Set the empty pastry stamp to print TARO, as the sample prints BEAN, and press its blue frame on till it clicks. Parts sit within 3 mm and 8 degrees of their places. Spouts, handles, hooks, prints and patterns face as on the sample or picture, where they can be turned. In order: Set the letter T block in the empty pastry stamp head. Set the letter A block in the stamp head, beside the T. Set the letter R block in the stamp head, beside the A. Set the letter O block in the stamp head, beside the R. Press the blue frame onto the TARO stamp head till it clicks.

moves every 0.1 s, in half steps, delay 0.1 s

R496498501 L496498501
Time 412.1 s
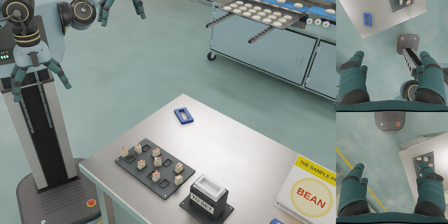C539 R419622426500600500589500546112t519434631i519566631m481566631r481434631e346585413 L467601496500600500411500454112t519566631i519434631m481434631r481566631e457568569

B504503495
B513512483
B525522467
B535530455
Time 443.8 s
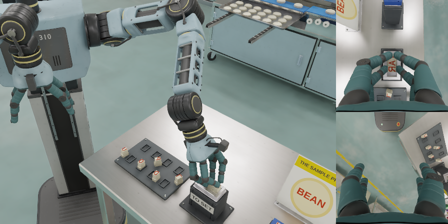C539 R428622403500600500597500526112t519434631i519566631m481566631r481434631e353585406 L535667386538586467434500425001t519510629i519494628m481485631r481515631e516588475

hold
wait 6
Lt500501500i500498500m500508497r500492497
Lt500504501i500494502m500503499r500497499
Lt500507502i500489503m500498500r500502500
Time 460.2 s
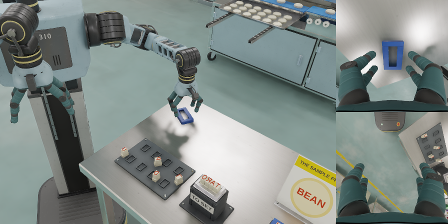C539 R428622403500600500597500526112t519434631i519566631m481566631r481434631e353585406 L522690491500600500406500465066t519541631i519459631m481459631r481541631e479647553

L494518500
L494526500
L496530501t500494500i500506500m500506500r500494500
L496526501500498500500t500488500i500512500m500512500r500488500
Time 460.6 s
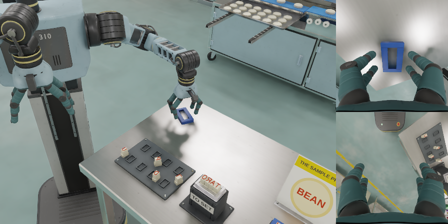C539 R428622403500600500597500526112t519434631i519566631m481566631r481434631e353585406 L521693491500600500406500465066t519541631i519459631m481459631r481541631e478647554

L497520503t500488500i500512500m500512500r500488500
Lt500496500i500504500m500504500r500497500
L499506501500500500500t500490498i500516497m500516497r500485497
Lt500477493i500535488m500535488r500466488
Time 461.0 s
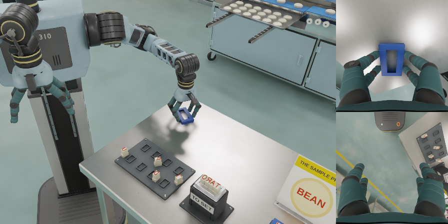C539 R427622403500600500597500526112t519434631i519566631m481566631r481434631e353585406 L521696491500600500407500464048t519532631i519467631m481467631r481532631e478647554

L499502501t500466485i500550474m500549474r500451474
Li500549473m500549473r500452473
hold
L500498500i500549473r500453474
L500494497t500468487
L501478486500498500500
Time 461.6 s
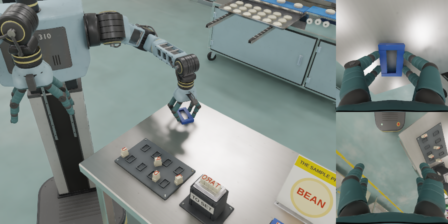C539 R428622403500600500597500526112t519434631i519566631m481566631r481434631e353585406 L521696491500600500407500464044t519529630i519469631m481469631r481529631e478647554

L502454469500496500500
L504428442500492500500
L509410414500488500500
L513398383500486500500e633474420
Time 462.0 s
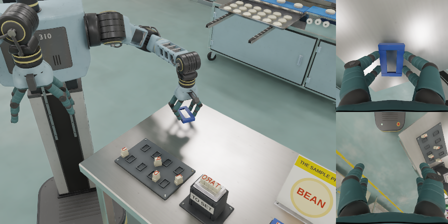C539 R428622403500600500597500526112t519434631i519566631m481566631r481434631e353585406 L522691486500600500407500462044t519529630i519469631m481469631r481529631e483647551

L517392358500482500500e658432403
L518394341500480500500e660400382
L517398331500478500500e644378364
L516412327500476500500e618358356
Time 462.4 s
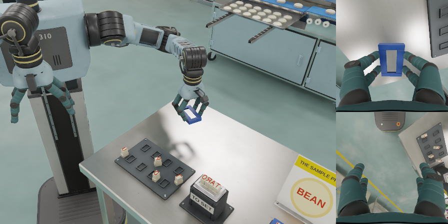C539 R428622403500600500597500526112t519434631i519566631m481566631r481434631e353585406 L525674465500600501411500454044t519529630i519469631m481469631r481529631e507640536

L517432325499476499500
L518456327497474500500
L521476327496474498500
L524488327496474498500
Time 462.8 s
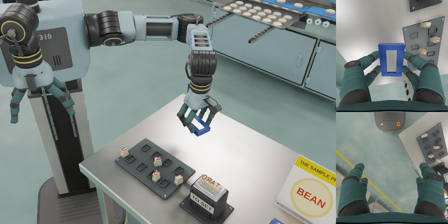C539 R428622403500600500597500526112t519434631i519566631m481566631r481434631e353585406 L528663436499600502418501443044t519529630i519469631m481469631r481529631e523614511

L523494326494476497500
L520498331494478497500
L515500344494480497500
L509506367493484498500
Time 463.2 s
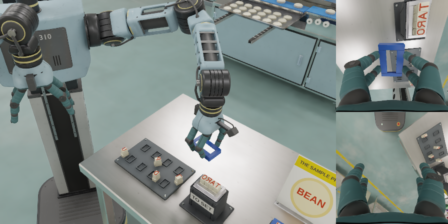C539 R428622403500600500597500526112t519434631i519566631m481566631r481434631e353585406 L532661409499600503427501432044t519529630i519469631m481469631r481529631e520592482

L505512398494488500500
L503518432496492498500
L502518460496494498500e470516446
L502514482e480506469
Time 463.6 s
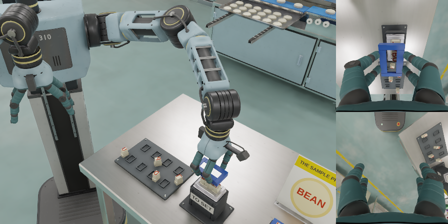C539 R428622403500600500597500526112t519434631i519566631m481566631r481434631e353585406 L534662391499600502432501427044t519529630i519469631m481469631r481529631e511594462

hold
hold
hold
hold
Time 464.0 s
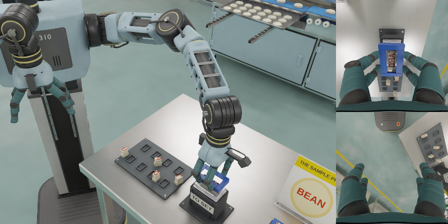C539 R428622403500600500597500526112t519434631i519566631m481566631r481434631e353585406 L534664387500600500433500425044t519529630i519469631m481469631r481529631e509594459

hold
L496502501
L496504501
L496506501
L497508503
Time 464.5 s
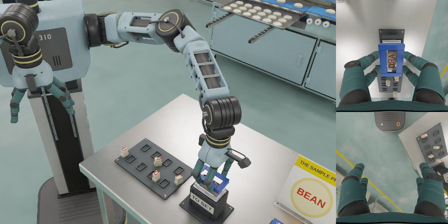C539 R428622403500600500597500526112t519434631i519566631m481566631r481434631e353585406 L534665387500600500433500425044t519529630i519469631m481469631r481529631e509594459

L497510503500502500500e493502490
L497512503e492502488
L497510503e492500488
L497510503
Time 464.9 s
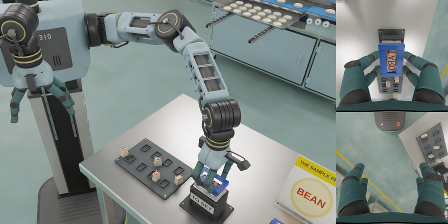C539 R428622403500600500597500526112t519434631i519566631m481566631r481434631e353585406 L534667387500600500433500426043t519529630i519469631m481469631r481529631e509594458

L497510503
L497510503
L498508504496500504500
L497506506493500507500
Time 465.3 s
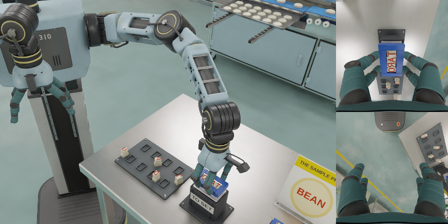C539 R428622403500600500597500526112t519434631i519566631m481566631r481434631e353585406 L534669387500600500433500426043t519529630i519469631m481469631r481529631e508595457

L498504507493500507500
L498504504
hold
L496502501
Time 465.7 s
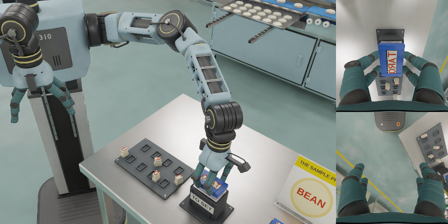C539 R428622403500600500597500526112t519434631i519566631m481566631r481434631e353585406 L534670388496600497433495426043t519529630i519469631m481469631r481529631e510595459

L494502500502500496500e489498485
L494502500505500493500e484496479
L494504500506500495500e480498475
L496508501506500495500e480500475
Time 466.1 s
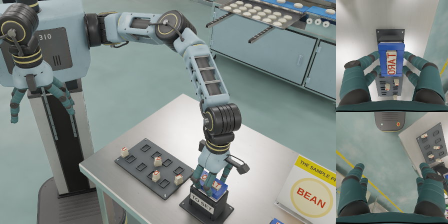C539 R428622403500600500597500526112t519434631i519566631m481566631r481434631e353585406 L534671387498600498433497426044t519529630i519469631m481469631r481529631e509595458

L497510503
L498508504
L498504504
L497502503t500469488i500549472
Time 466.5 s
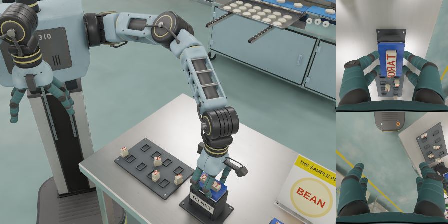C539 R428622403500600500597500526112t519434631i519566631m481566631r481434631e353585406 L534673387500600500433500426044t519529630i519469631m481469631r481529631e507594456

L497500503
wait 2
L497502503
L497506503e492502491
L497510503e491502490
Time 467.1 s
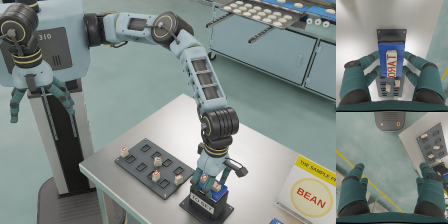C539 R428622403500600500597500526112t519434631i519566631m481566631r481434631e353585406 L534673387500600500433500426043t519529630i519469631m481469631r481529631e506594455

L497514503e488502487
L497518503e491504490
L497522503
L498526504t500468487i500549474
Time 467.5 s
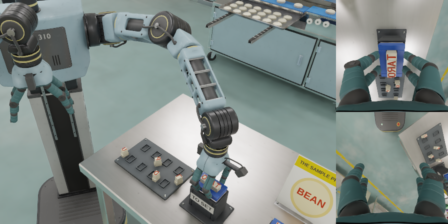C539 R427622403500600500597500526112t519434631i519566631m481566631r481434631e353585406 L534673387500600500433500426043t519529630i519469631m481470631r481529631e505594454

L497530506500500500500
L497532506
hold
hold
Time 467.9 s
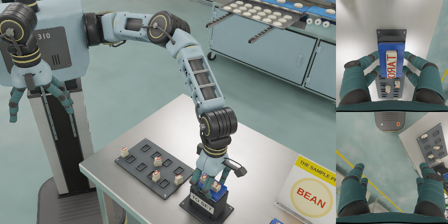C539 R427622403500600500597500526112t519434631i519566631m481566631r481434631e353585406 L534673387501600499433500426043t519529630i519469631m481470631r481529631e505593454

hold
L498520504
L501512504
L503504503
L504496502e507506505
L504494502
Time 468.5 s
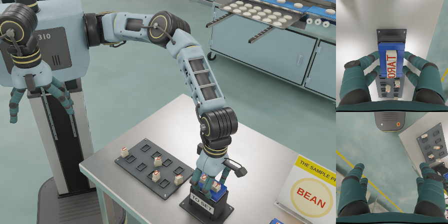C539 R427622403500600500597500526112t519434631i519566631m481566631r481434631e353585406 L534673387500600500433500426043t519529630i519469631m481470631r481529631e505593454

hold
hold
hold
hold
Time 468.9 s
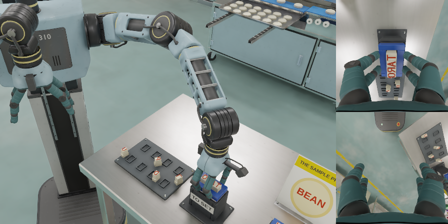C539 R427622403500600500597500526112t519434631i519566631m481566631r481434631e353585406 L534673387500600500433500426043t519529630i519469631m481470631r481529631e506594455

L500494503
L499492501
hold
L497490503
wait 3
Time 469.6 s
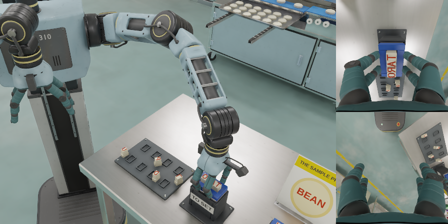C539 R428622403500600500597500526112t519434631i519566631m481566631r481434631e353585406 L534672387500600500433500426043t519529630i519469631m481470631r481529631e506593455

hold
L499500501
L499504501t500475491i500539483m500539483r500462483
L499506501t500491498i500514497m500514497r500486497
Lt500501500i500499500m500499500r500501500
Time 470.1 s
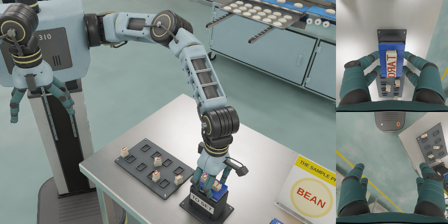C539 R428622403500600500597500526112t519434631i519566631m481566631r481434631e353585406 L534672387500600500433500426043t519529630i519469631m481470631r481529631e506593455

Lt500503500i500497500m500497500r500503500
Lt500504500i500496500m500496500r500504500
hold
L497498503
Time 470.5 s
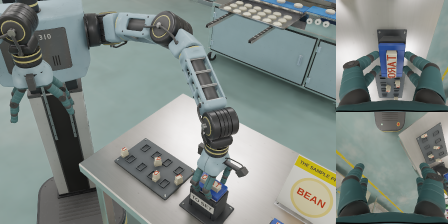C539 R428622403500600500597500526112t519434631i519566631m481566631r481434631e353585406 L534673387500600500433500426049t519532630i519467631m481467631r481533631e506594455

Lt500501500r500502500
Lt500506501i500495500m500495500r500506500
L497492503t500511501i500490500m500490500r500511500
L497484503
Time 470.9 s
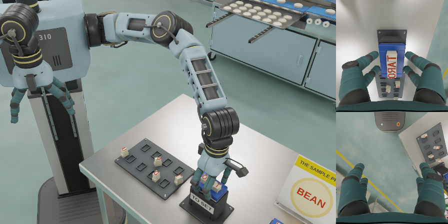C539 R428622403500600500597500526112t519434631i519566631m481566631r481434631e353585406 L534673387500600500433500426054t519535630i519464631m481465631r481535631e506593455

L497464503
L497444503
L496422504e501478513
L496408504e501476513
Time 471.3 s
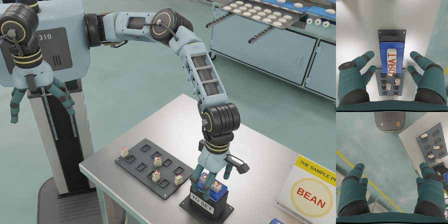C539 R428622403500600500597500526112t519434631i519566631m481566631r481434631e353585406 L534670387500600500433500426073t519545631i519455631m481456631r481545631e506591456

L496404504
L497410503
L497432503
L497452503
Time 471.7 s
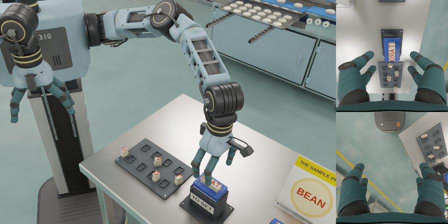C539 R428622403500600500597500526112t519434631i519566631m481566631r481434631e353585406 L534654388500600500433500426074t519545631i519455631m481455631r481545631e506586459

L497474503
hold
hold
hold
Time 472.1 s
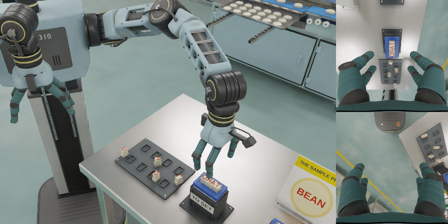C539 R428622403500600500597500526112t519434631i519566631m481566631r481434631e353585406 L534648388500600500433500426074t519545631i519455631m481455631r481545631e505585459

hold
hold
hold
hold
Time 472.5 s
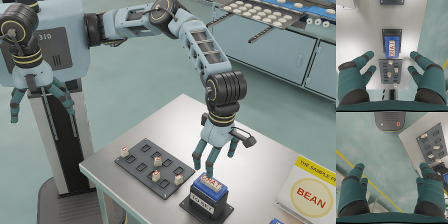C539 R428622403500600500597500526112t519434631i519566631m481566631r481434631e353585406 L534648388500600500433500426074t519545631i519455631m481455631r481545631e505585459

hold
hold
hold
hold
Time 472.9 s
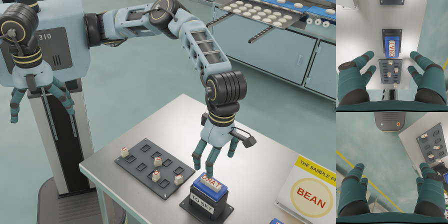C539 R428622403500600500597500526112t519434631i519566631m481566631r481434631e353585406 L534648388500600500433500426074t519545631i519455631m481455631r481545631e505585459

done
